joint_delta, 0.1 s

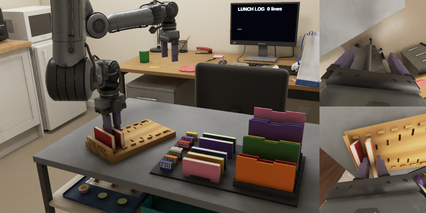R joints -10 15 -66 100 26 -82 115, 160 -2 913, 0 0 -100, 96 27 0, 25. L joints 23 4 11 75 0 -99 -11, 555 350 1048, 0 0 -100, 0 100 0, 94. Torso joints 689. Base. Camera -128 -1056 1410, 38 85 -36, 91 -42 -4

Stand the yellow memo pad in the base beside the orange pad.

R510509487522509479504500
